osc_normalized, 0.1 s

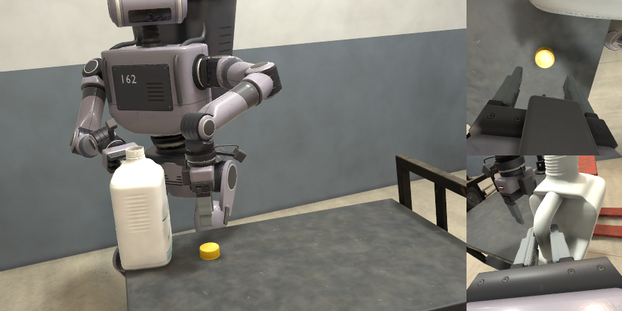R 508 231 180, 40 86 -30, 91 -43 0, 24. L 530 419 108, -1 1 -100, -90 -43 0, 72. Camera 1406 915 536, -87 -41 -28, -41 91 -7

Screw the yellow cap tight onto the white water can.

[0.000, 0.000, 0.000, 0.000, 0.000, 0.000, 1.00, 0.001, -0.009, -0.029, 0.000, 0.000, 0.000, -0.52]
